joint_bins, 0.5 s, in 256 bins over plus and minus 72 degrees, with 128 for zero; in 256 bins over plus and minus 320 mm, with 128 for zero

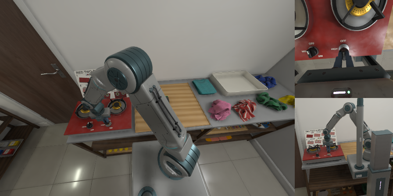R joints -45 32 14 109 -11 40 64, 327 400 140, -1 0 -100, 2 -100 0, 11. Torso joints 553. Base. Camera -1 144 759, 63 -6 -78, -9 -100 0

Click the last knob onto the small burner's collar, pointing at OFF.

127 130 127 128 127 126 129 0 128 128 128 128
